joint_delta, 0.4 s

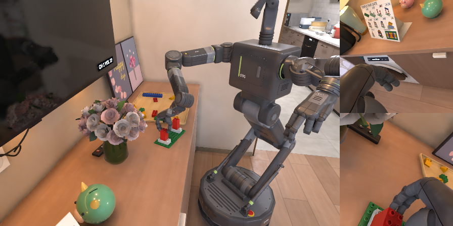R joints 88 21 -109 90 -120 98 -40, 503 -148 85, 1 -1 -100, 42 -91 1, 31, tips 15 23 124, 23 69 126, 6 69 125, -10 43 56, -22 42 51. L joints 57 103 -38 124 90 -67 28, 360 420 327, 0 0 -100, -100 0 0, 77, tips 15 0 124, 24 -93 126, 6 -93 125, -10 -40 66, -21 -39 60. Torso joints 296. Base. Camera 983 671 692, -47 -75 -47, -84 54 0

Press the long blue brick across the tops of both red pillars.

R540568516572532542518516t500492500i501508499m500508500r500498506l501498505 L500500501501499499501499t500500500i500499500m500500500r500500499l500500500 B500500500
